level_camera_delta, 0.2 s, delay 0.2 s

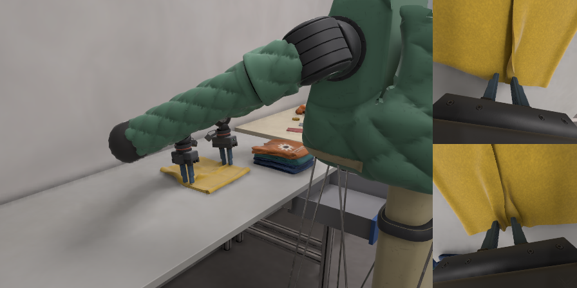R 51 647 1738, 14 98 -11, -76 18 63, 26. L -111 647 1530, 14 98 -11, 76 -17 -63, 26. Base. Camera 1473, 0 31 95, 100 0 0

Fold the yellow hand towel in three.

R482501515512500514500 L479501517511500514500 B500500500
